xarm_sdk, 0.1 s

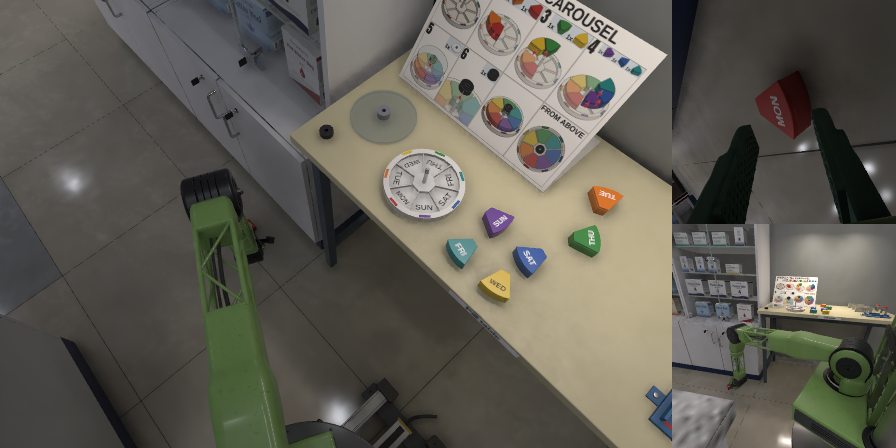R 975 -8 48, 71 -1 -71, -71 1 -71, 42. Base. Camera 145 -162 1596, 43 -10 -90, -30 -95 -3
arm.set_servo_cartesian([975.3, -7.6, 47.9, -135.1, 0.1, -90.5])
arm.set_gripper_position(344)
base.move(0.0, 0.0, 0.0)

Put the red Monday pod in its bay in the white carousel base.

arm.set_servo_cartesian([972.0, -7.6, 61.0, -142.9, -0.1, -90.5])
base.move(0.0, -0.1, 0.0)
